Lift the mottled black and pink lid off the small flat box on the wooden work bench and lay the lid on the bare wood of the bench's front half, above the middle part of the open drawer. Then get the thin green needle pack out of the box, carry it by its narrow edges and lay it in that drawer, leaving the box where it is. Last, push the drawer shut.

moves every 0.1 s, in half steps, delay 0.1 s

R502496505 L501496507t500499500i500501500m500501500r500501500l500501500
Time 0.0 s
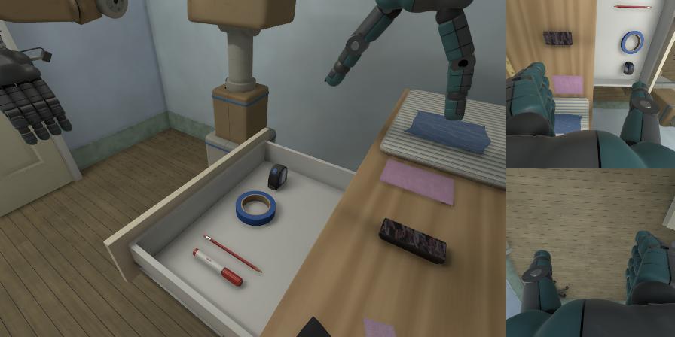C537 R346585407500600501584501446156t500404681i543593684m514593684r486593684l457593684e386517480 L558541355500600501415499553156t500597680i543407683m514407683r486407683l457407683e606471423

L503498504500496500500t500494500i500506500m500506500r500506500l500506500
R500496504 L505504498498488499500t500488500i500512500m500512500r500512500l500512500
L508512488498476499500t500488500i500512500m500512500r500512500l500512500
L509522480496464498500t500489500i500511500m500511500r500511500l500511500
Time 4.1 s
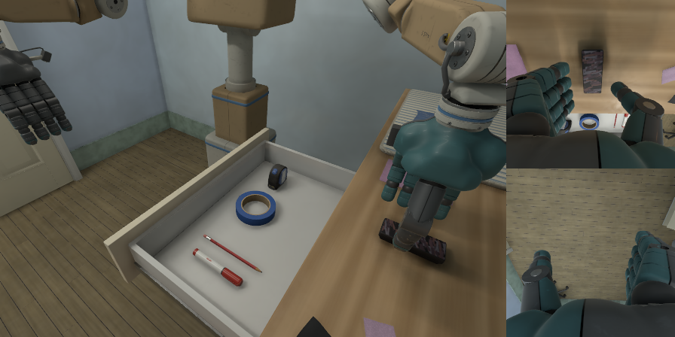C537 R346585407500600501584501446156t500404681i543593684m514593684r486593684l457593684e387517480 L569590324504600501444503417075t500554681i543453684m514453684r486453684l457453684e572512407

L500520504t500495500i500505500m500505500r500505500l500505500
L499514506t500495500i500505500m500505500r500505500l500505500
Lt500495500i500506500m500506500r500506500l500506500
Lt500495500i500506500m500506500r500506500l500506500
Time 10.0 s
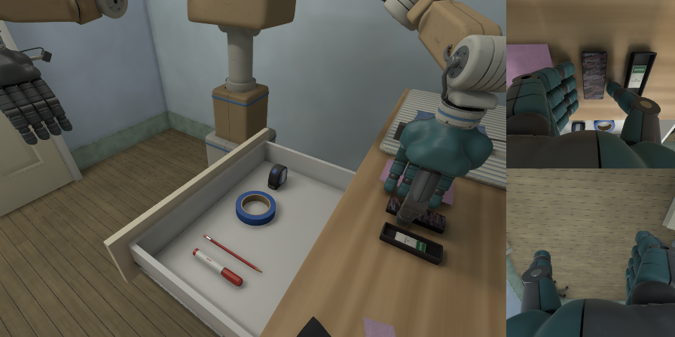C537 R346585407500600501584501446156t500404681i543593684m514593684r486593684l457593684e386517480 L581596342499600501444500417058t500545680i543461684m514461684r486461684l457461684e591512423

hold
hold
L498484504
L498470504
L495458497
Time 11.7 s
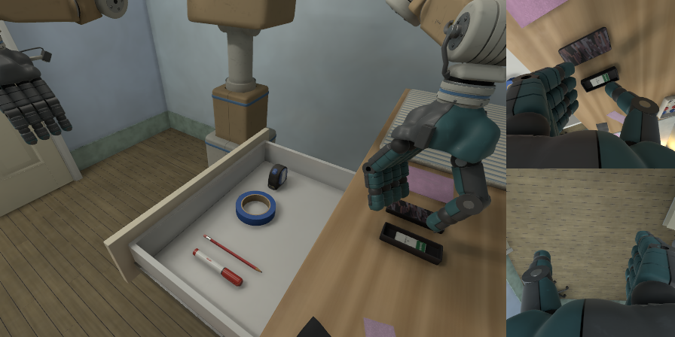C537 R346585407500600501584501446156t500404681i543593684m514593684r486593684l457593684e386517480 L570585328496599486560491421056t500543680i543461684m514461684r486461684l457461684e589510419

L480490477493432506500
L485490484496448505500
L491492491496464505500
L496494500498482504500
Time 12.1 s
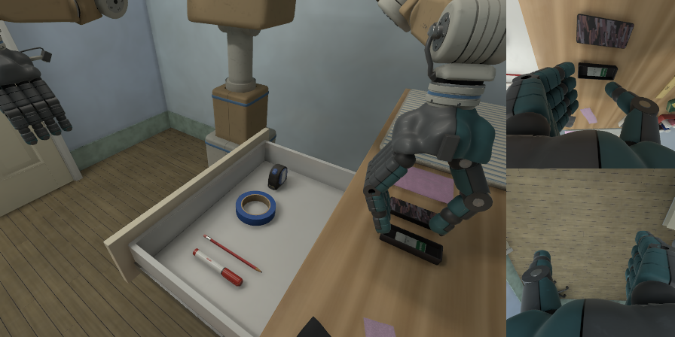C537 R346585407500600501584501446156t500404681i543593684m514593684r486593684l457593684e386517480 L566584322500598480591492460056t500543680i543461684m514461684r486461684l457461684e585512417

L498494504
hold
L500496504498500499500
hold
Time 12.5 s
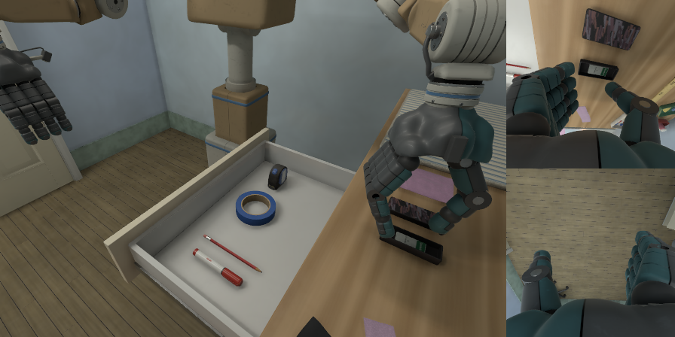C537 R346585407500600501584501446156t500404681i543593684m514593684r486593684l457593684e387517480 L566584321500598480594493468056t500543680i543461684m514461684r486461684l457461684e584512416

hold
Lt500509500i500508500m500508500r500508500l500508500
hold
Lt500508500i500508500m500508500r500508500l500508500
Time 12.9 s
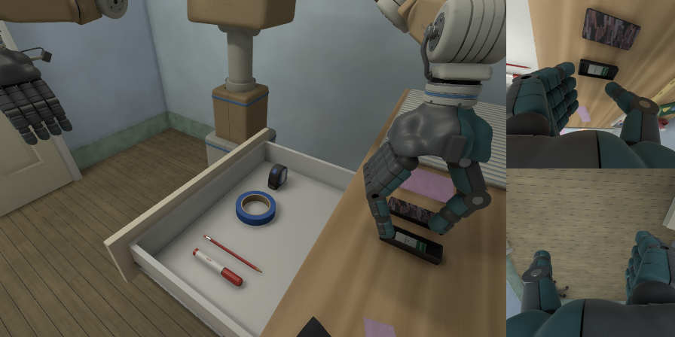C537 R346585407500600501584501446156t500404681i543593684m514593684r486593684l457593684e386517480 L566584321501598479594493468055t500545680i543464684m514464684r486464684l457464684e584513417

Li500508500m500508500r500508500l500508500
Li500508500m500508500r500508500l500508500
Li500508499m500508499r500508499l500508499
Li500509499m500509499r500509499l500509499
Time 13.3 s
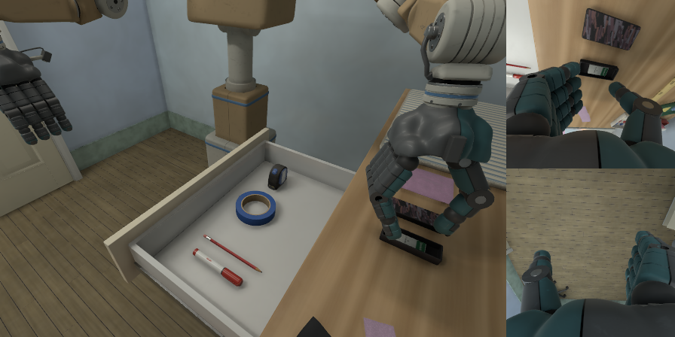C537 R346585407500600501584501446156t500404681i543593684m514593684r486593684l457593684e386517480 L566584322501598479594493468052t500550680i543472684m514472684r486472684l457472684e584513417

Li500509499m500509499r500509499l500509499
Li500508499m500508499r500508499l500508499
Li500509498m500509498r500509498l500509498
Li500509498m500509498r500509498l500509498
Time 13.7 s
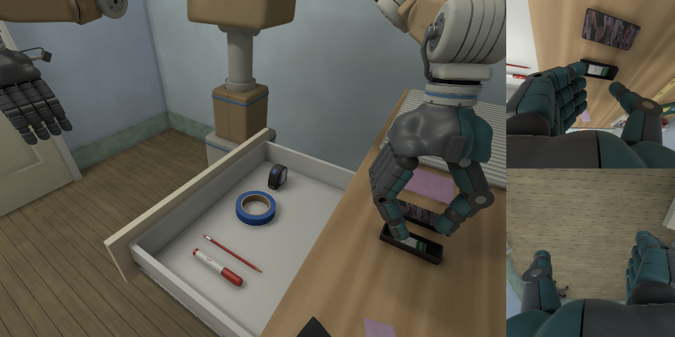C537 R346585407500600501584501446156t500404681i543593684m514593684r486593684l457593684e386517480 L566584322501598479594493468043t500551680i543482682m514482682r486482682l457482682e584513417

Li500509498m500509498r500509498l500509498
Li500505499m500505499r500505499l500505499
L500502504i500505499m500505499r500505499l500505499
L499512506i500504499m500504499r500504499l500504499
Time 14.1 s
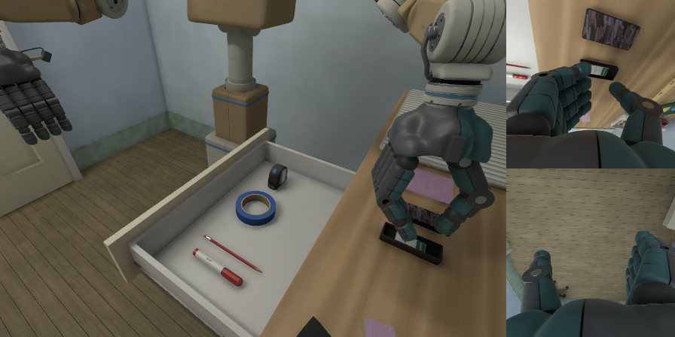C537 R346585407500600501584501446156t500404681i543593684m514593684r486593684l457593684e386517480 L566584321501598479594493468033t500551680i543492680m514492680r486492680l457492680e584513417

L500516509
L500516509
L500514509
L501516507
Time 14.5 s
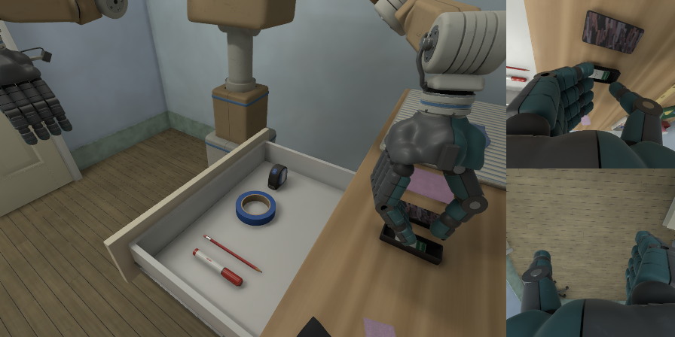C537 R346585407500600501584501446156t500404681i543593684m514593684r486593684l457593684e386517480 L566589322501598479594493468030t500551680i543495679m514495679r486495679l457495679e583515418

L500516504
L498514504
L497508501500500500500
L496504500
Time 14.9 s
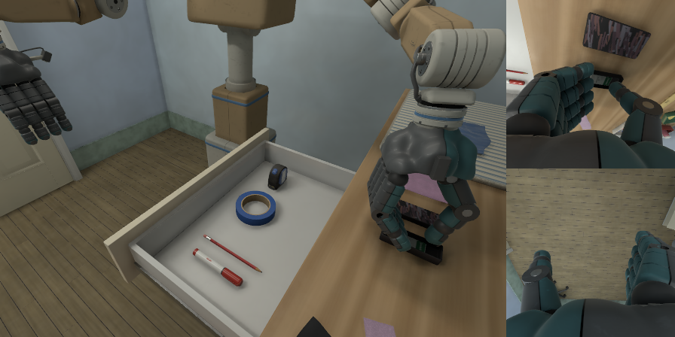C537 R346585407500600501584501446156t500404681i543593684m514593684r486593684l457593684e386517480 L566592323501598479594493468030t500551680i543495679m514495679r486495679l457495679e582516418

L496502500
L497504501
L500504500
L499506502
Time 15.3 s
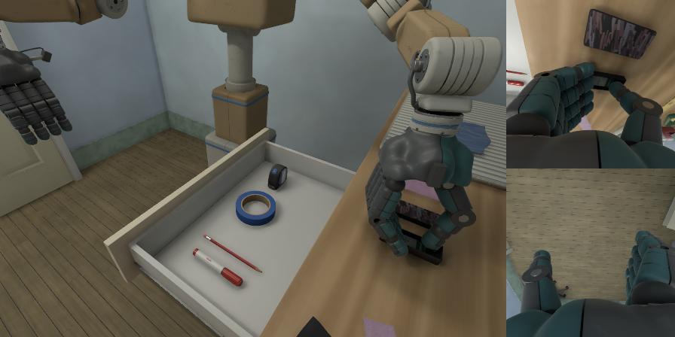C537 R346585407500600501584501446156t500404681i543593684m514593684r486593684l457593684e386517480 L565595322500598480594493468030t500551680i543495679m514495679r486495679l457495679e580517417

hold
hold
hold
Lt500491500
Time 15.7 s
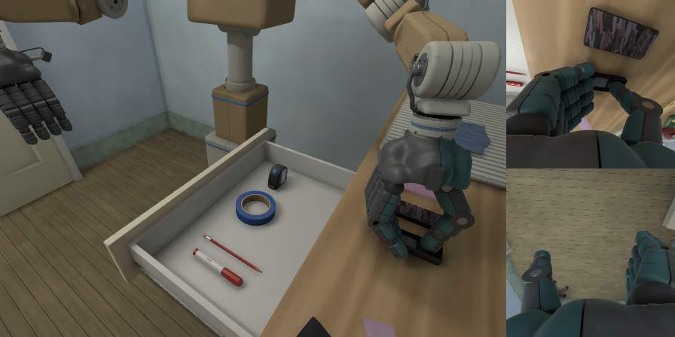C537 R346585407500600501584501446156t500404681i543593684m514593684r486593684l457593684e387517480 L565595322501598480594493468029t500551680i543496679m514496679r486496679l457496679e579518416

hold
hold
Lt500492500
Lt500492500
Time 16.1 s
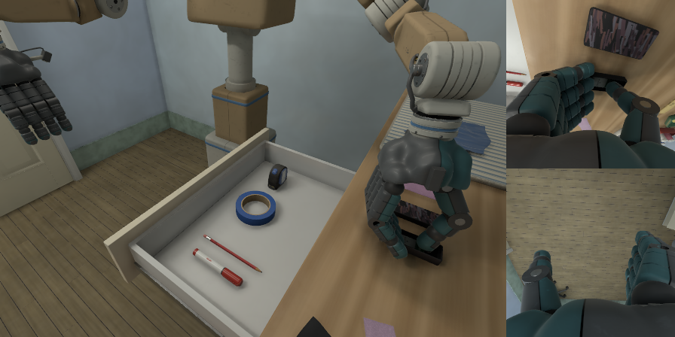C537 R346585407500600501584501446156t500404681i543593684m514593684r486593684l457593684e387517480 L565595322501598480594493468021t500543680i543496679m514496679r486496679l457496679e579518416

Lt500492500i500499500m500499500r500499500l500499500
Lt500492499
Lt500491499i500500499m500500499r500500499l500500499
Lt500489498i500501499m500501499r500501499l500501499
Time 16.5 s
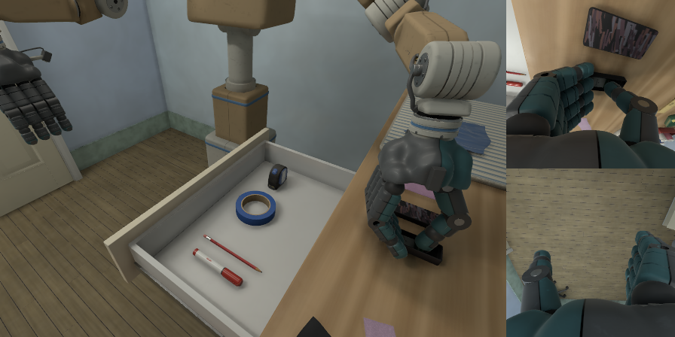C537 R346585407500600501584501446156t500404681i543593684m514593684r486593684l457593684e387517480 L565595322501598480594493468021t500541681i543495679m514495679r486495679l457495679e579518416

Li500502499m500502499r500502499l500502499
Lt500489498i500503499m500504499r500503499l500503499
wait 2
L500494504
L500486504
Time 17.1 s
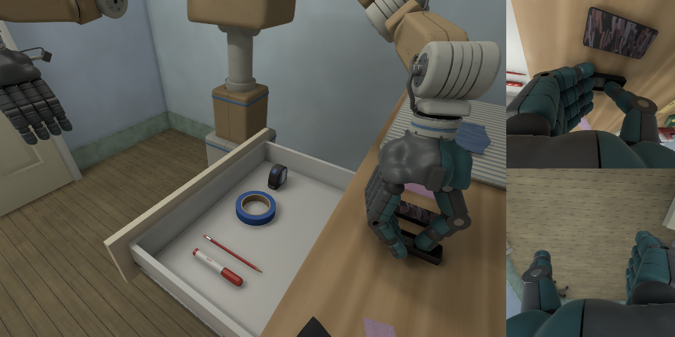C537 R346585407500600501584501446156t500404681i543593684m514593684r486593684l457593684e387517480 L565595322501598480594493468020t500541681i543495679m514495679r486495679l457495679e579518416

L500472504t500492499i500502500m500502500r500502500l500502500
L500460504t500490498i500503499m500503499r500503499l500503499
L500456504t500489498i500505499m500505499r500505499l500505499
L500462504i500506498m500506498r500505498l500505498
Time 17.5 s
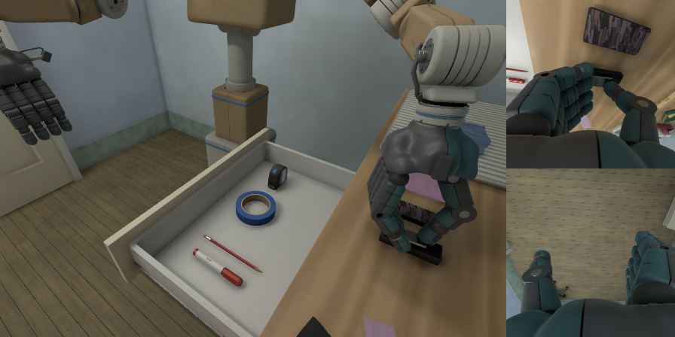C537 R346585407500600501584501446156t500404681i543593684m514593684r486593684l457593684e386517480 L565589322501598480594493468020t500540681i543494680m514494680r486494680l457494680e582515417

L501476503i500506497m500506497r500506497l500506497
L500490504
hold
hold
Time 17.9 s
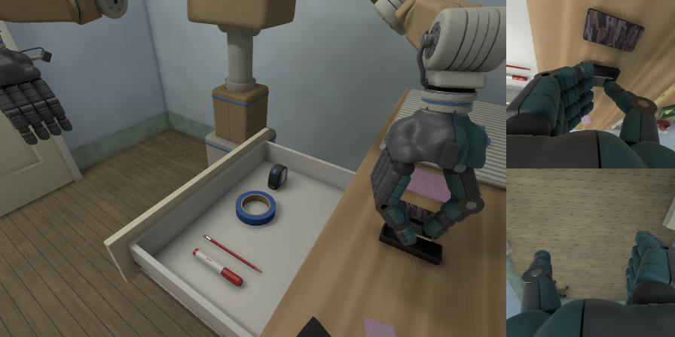C537 R346585407500600501584501446156t500404681i543593684m514593684r486593684l457593684e386517480 L565586322501598480594493468020t500541681i543495680m514495680r486495679l457495679e583514417

L491496520500502500500
L480496537500504500500
L470496559500506500500
L461496574500508500500
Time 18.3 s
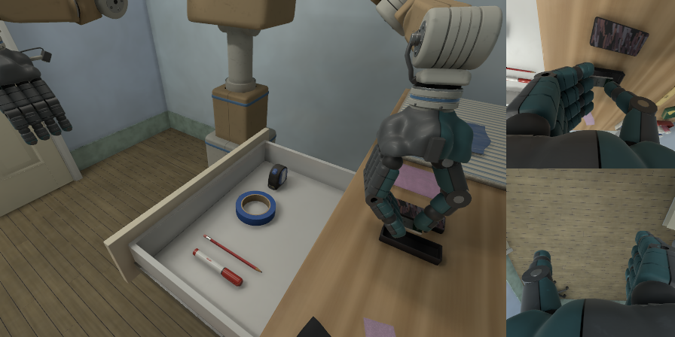C537 R346585407500600501584501446156t500404681i543593684m514593684r486593684l457593684e387517480 L562586327500598480594493466020t500541681i543495679m514495679r486496679l457496679e586514419

L455498587500510500500
L453500591500510500500
L452500592502510501500
L450500592502510501500
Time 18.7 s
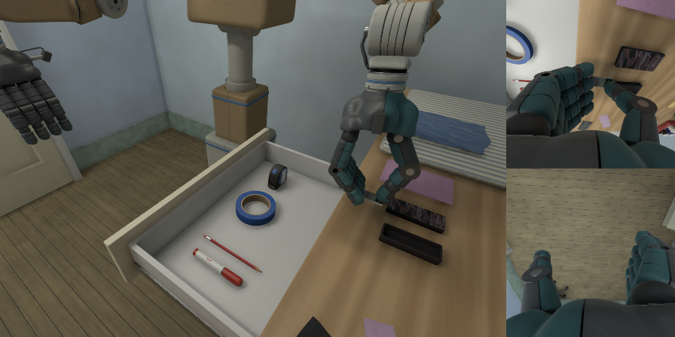C537 R346585407500600501584501446156t500404681i543593684m514593684r486593684l457593684e386517480 L551587348499598479591492459020t500541681i543495679m514495679r486496679l457496679e595517432

L450500592502510501500
L450502592502510501500
L452512588502510501500
L455526583503512499500
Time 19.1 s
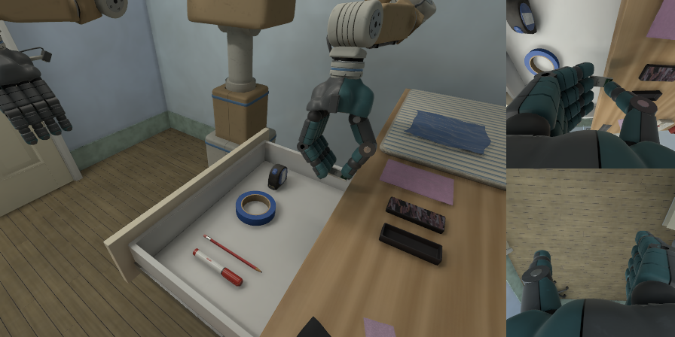C537 R346585407500600501584501446156t500404681i543593684m514593684r486593684l457593684e386516480 L540588367497598479587492452020t500541681i543495679m514495679r486496679l457496679e597523443

L466554563505508498500
L477578540
L488592521505500498500
L497596507505500498500
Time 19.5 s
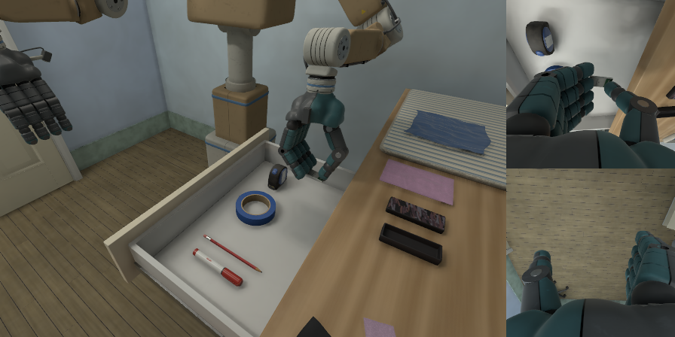C537 R346585407500600501584501446156t500404681i543593684m514593684r486593684l457593684e387516480 L535604377498598482585492449020t500541681i543496679m514495679r486496679l457496679e586538454

L504594497505498498500
L512586493506498496500
L513566491504500495500
L511548494504500497500
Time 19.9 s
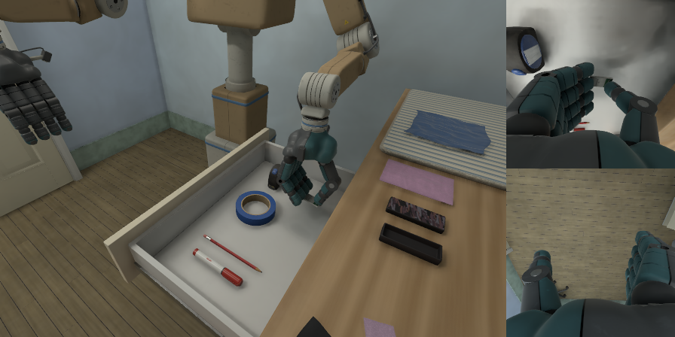C537 R346585407500600501584501446156t500404681i543593684m514593684r486593684l457593684e387517480 L537624375501599488585493448020t500541681i543496679m514495679r486496679l457496679e576544455

L508528497
L504518500
L502514501
L501512503
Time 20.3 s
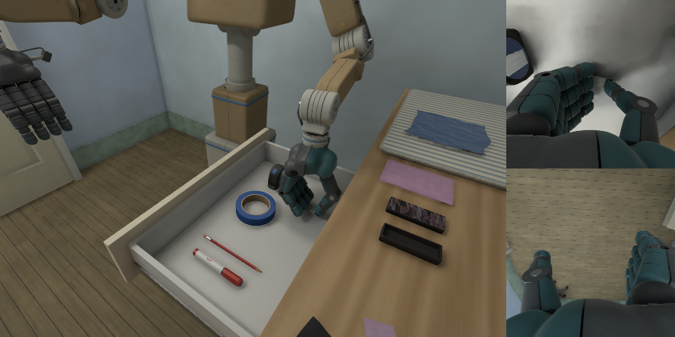C537 R346585407500600501584501446156t500404681i543593684m514593684r486593684l457593684e387517480 L538630375501599488585493448020t500541681i543496679m514495679r486496679l457496679e574545454

L499506502
hold
Li500500499m500500499r500500499l500500499
hold
Lt500509500
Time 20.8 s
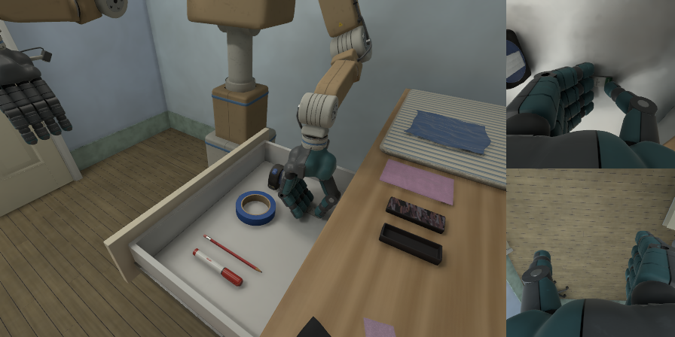C537 R346585407500600501584501446156t500404681i543593684m514593684r486593684l457593684e387516480 L538631375502599488585492448020t500541681i543495679m514495679r486495679l457495679e573546454

Li500502500m500502500r500501500l500501500
Lt500511501i500503500m500503500r500503500l500503500
Lt500511500i500503500m500503500r500503500l500503500
Li500502500m500502500r500502500l500502500
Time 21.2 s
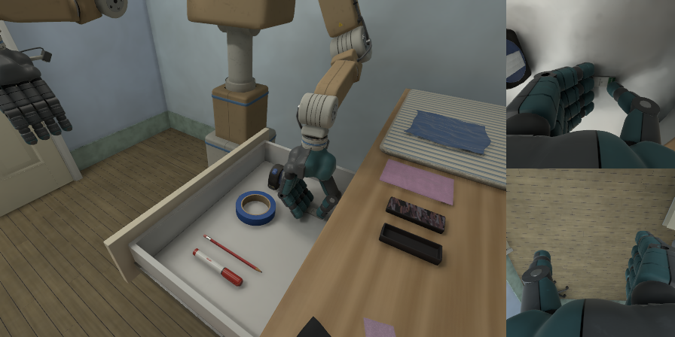C537 R346585407500600501584501446156t500404681i543593684m514593684r486593684l457593684e387516480 L538631375502599488585493449025t500548681i543497679m514497679r486497679l457497679e573546454

Lt500504500i500500501m500500501r500500501l500500501
Lt500500499i500498501m500498501r500498501l500498501
Lt500498500i500496502m500496502r500496502l500496502
Lt500497500i500495502m500495502r500495502l500495502
Li500496501m500496501r500496501l500496501
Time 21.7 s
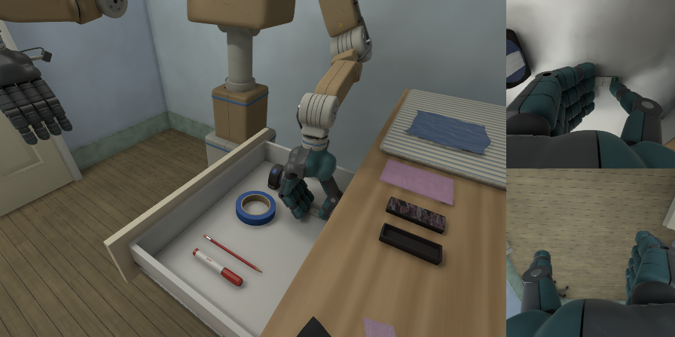C537 R346585407500600501584501446156t500404681i543593684m514593684r486593684l457593684e387516480 L538631375502599488585493449029t500552681i543497679m514497679r486497679l457497679e573546454

hold
Li500498500m500498500r500498500l500498500
hold
L498496504t500486499i500471504m500474504r500474504l500474504
L496482505t500492499i500459504m500466504r500466504l500466504
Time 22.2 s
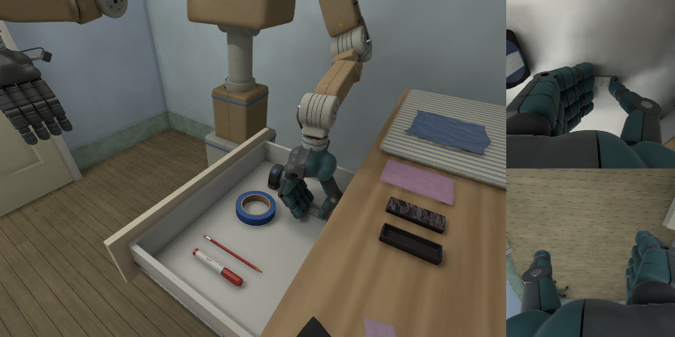C537 R346585407500600501584501446156t500404681i543593684m514593684r486593684l457593684e387516480 L538631374502599488585492448031t500549681i543492680m514492680r486492680l457492680e573546454

L492466507t500499499i500458503m500470504r500470504l500470504
L484446515t500509499i500465500m500474501r500474501l500474501
L474430523t500515500i500476500m500479500r500479500l500479500
L461420526t500519500i500478500m500479500r500479500l500479500
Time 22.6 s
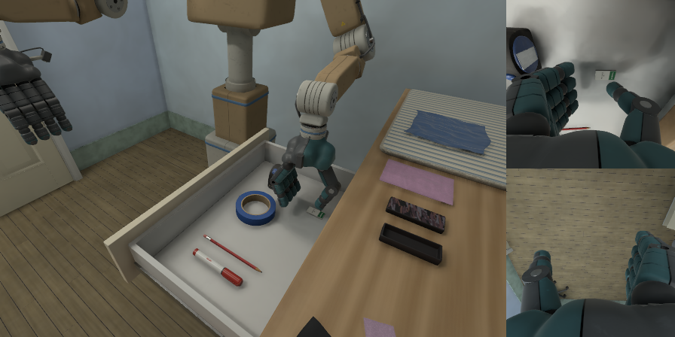C537 R346585407500600501584501446156t500404681i543593684m514593684r486593684l457593684e387516480 L535622376501599488585493448065t500547680i543457683m514457683r486457683l457457683e575545455

L451416524t500521500i500480500m500480500r500480500l500480500
L435424511507500503500t500522500i500481500m500481500r500481500l500481500
L420438496512502508500t500521500i500484500m500484500r500484500l500484500
L411454483515504511500t500518500i500481500m500481500r500481500l500481500
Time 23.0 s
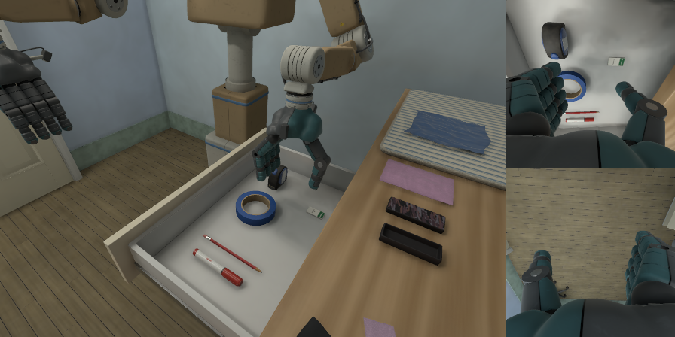C537 R346585407500600501584501446156t500404681i543593684m514593684r486593684l457593684e387516480 L523606379499600490585496448109t500568681i543433684m514433684r486433684l457433684e574545454

L408466475516504512500t500518500i500485501m500485501r500485501l500485501
L406468474516504514500t500517501i500481500m500481500r500481500l500481500
L405468476516504514500
L406468480516504514500
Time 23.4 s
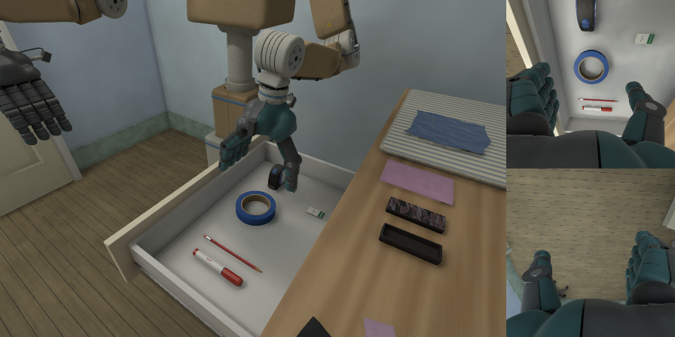C537 R346585407500600501584501446156t500404681i543593684m514593684r486593684l457593684e387517480 L500599373489599504583512446154t500590682i543410684m514410684r486410684l457410684e556546437

L404470484516504514500t500506499
L405474500514504513500i500499500m500499500r500499500l500499500
L406476516511502514500
L409480534509500513500
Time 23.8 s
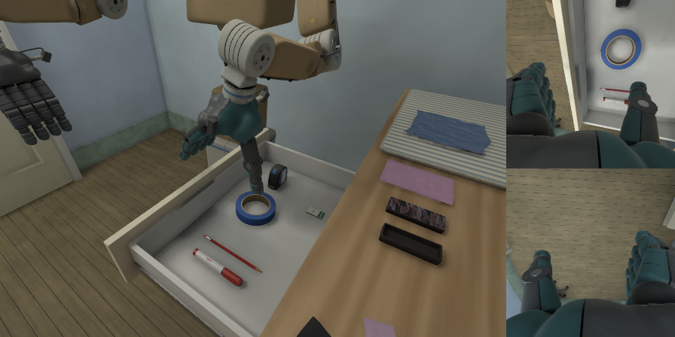C537 R346585406500600501584501446156t500404681i543593684m514593684r486593684l457593684e387517480 L479594372479597515580526446156t500596681i543407684m514407684r486407684l457407684e540544429

L414482548507500512500
L415484555507500514500
L417486558508500515500
L419488559509500513500
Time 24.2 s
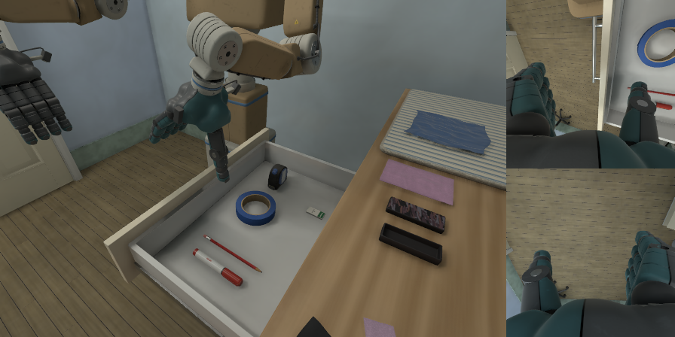C537 R346585407500600501584501446156t500404681i543593684m514593684r486593684l457593684e387517480 L459591383470593521577537448156t500596681i543407684m514407684r486407684l457407684e529547434

L420492557509500513500
L420502557507500512500
L421516556505500509500
L429538553
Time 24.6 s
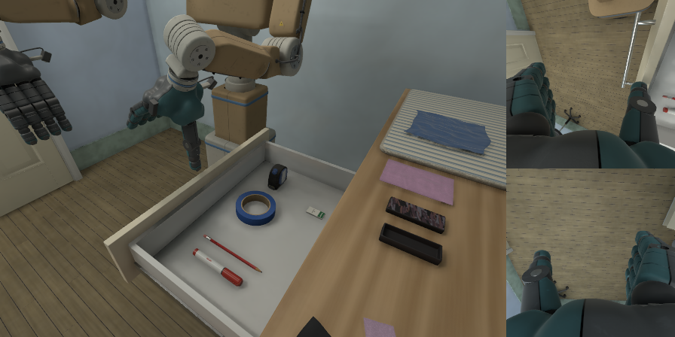C537 R346585407500600501584501446156t500404681i543593684m514593684r486593684l457593684e387517480 L441592395463589526574545450156t500596681i543407684m514407684r486407684l457407684e517549442

L439556546
L457562535
L473562520
L489562508
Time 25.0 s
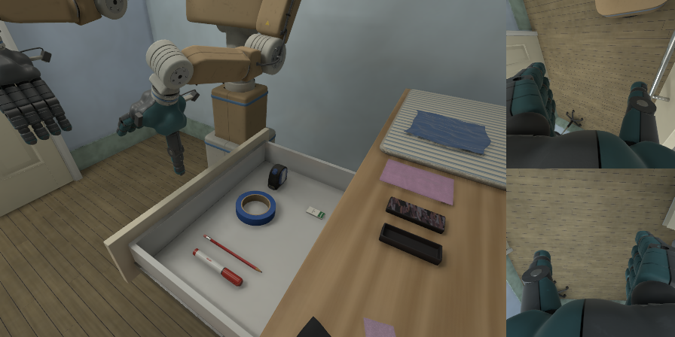C537 R346585407500600501584500446156t500404681i543593684m514593684r486593684l457593684e387517480 L430606403463589526574546450156t500596681i543407684m514407684r486407684l457407684e508549450

L501558503
L506550501
L507538499498500499500
L505520498
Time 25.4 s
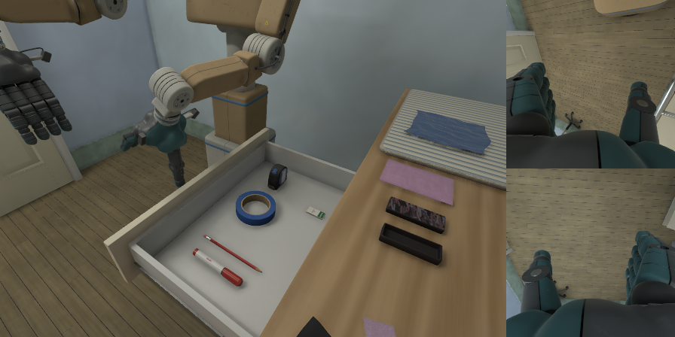C537 R346585407500600501584500446156t500404681i543593684m514593684r486593684l457593684e387517480 L430617404463589526574545450156t500596681i543407684m514407684r486407684l457407684e508549450

hold
hold
hold
hold
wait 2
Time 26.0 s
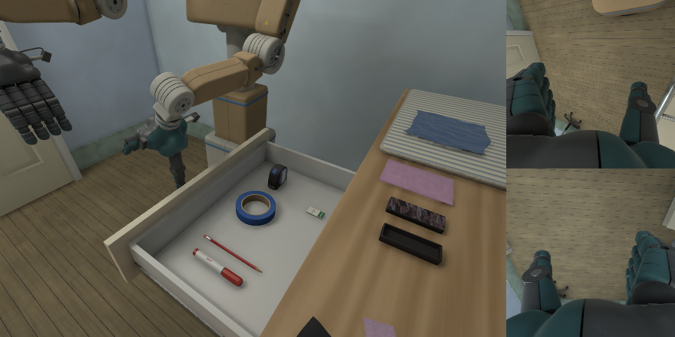C537 R346585407500600501584500446156t500404681i543593684m514593684r486593684l457593684e387517480 L430618403463589526574545450156t500596681i543407684m514407684r486407684l457407684e508549449

L504498500
hold
hold
hold
L514496493
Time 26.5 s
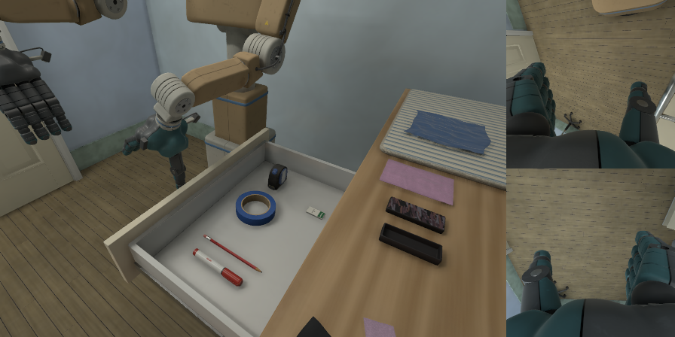C537 R346585407500600501584500446156t500404681i543593684m514593684r486593684l457593684e387517480 L430618403463589526574545450156t500596681i543407684m514407684r486407684l457407684e508549449

L527496484
L536496479
L540498477
L544500472498500499500
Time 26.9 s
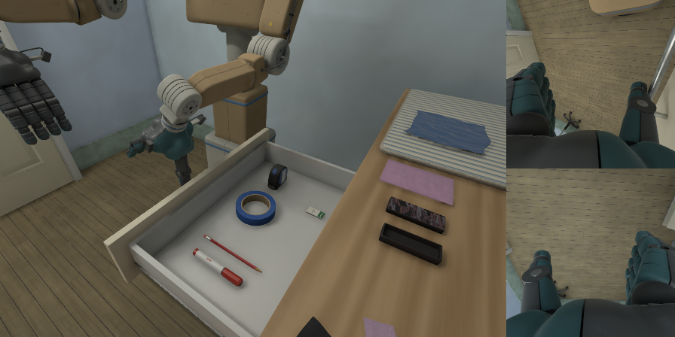C537 R346585407500600501584500446156t500404681i543593684m514593684r486593684l457593684e387517480 L436618399462589526573546450156t500593682i543407684m514407684r486407684l457407684e513549447

L556504465494500495500t500504498
L571506458492500494500t500507497
L581506450490500493500t500508496
L587506446491500491500t500509495
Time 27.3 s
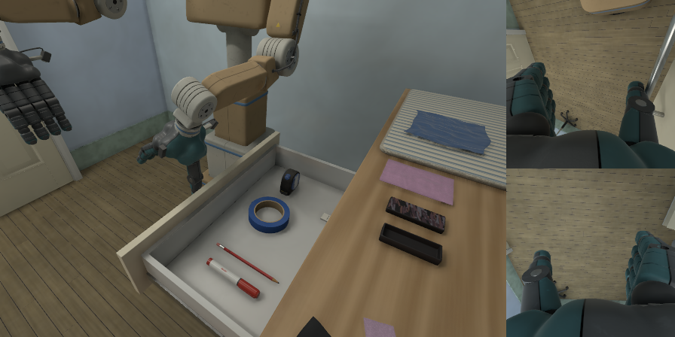C537 R346585407500600501584500446156t500404681i543593684m514593684r486593684l457593684e387517480 L449619391465591521575541448156t500591683i543407684m514407684r486407684l457407684e521550443

L585506447491500491500t500510495
L581506450491500491500t500509495
L581504450488498492500t500508495
L582504448488498492500
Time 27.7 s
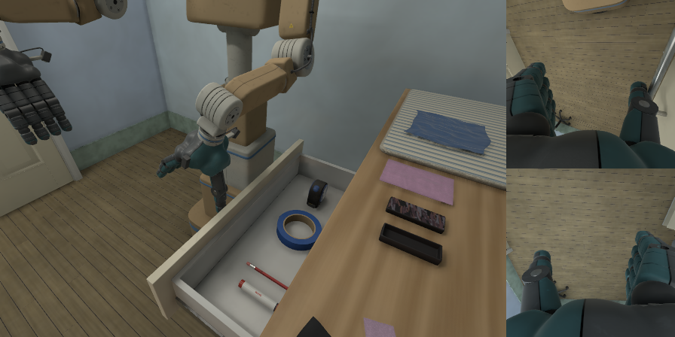C537 R346585407500600501584500446156t500404681i543593684m514593684r486593684l457593684e387517480 L466621379470594515577534446156t500595681i543407684m514407684r486407684l457407684e531549439

L584504449489498490500t500507496
L584506449488498488500t500508496
L582506448487498490500
L582506448487498490500
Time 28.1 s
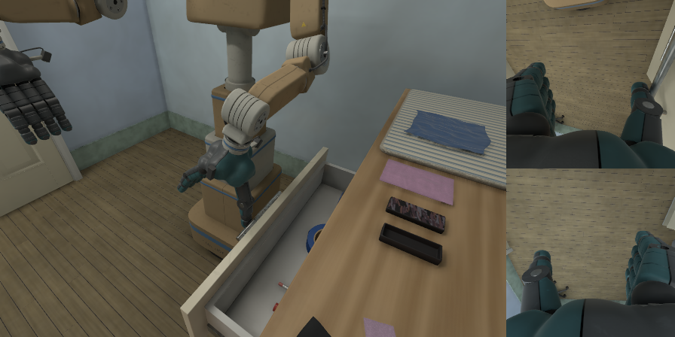C537 R346585407500600501584500446156t500404681i543593684m514593684r486593684l457593684e387517480 L483623368475596508579525444156t500598679i543407684m514407684r486407684l457407684e540547434

L582506448485498489500
L581506450486498487500t500505498
L579506449486498487500t500504498
L573504453485496489500
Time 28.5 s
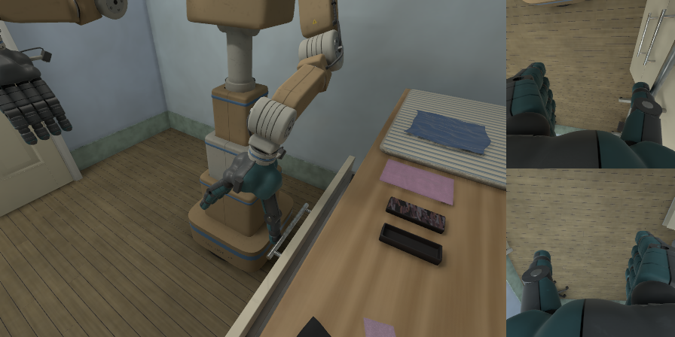C537 R346585407500600501584501446156t500404681i543593684m514593684r486593684l457593684e387517480 L497626358480598501580517443156t500599679i543407684m514407684r486407684l457407684e546545431

L563502459487496490500t500503498
L547500471491498491500
L534498480492500494500t500503499
L524496487
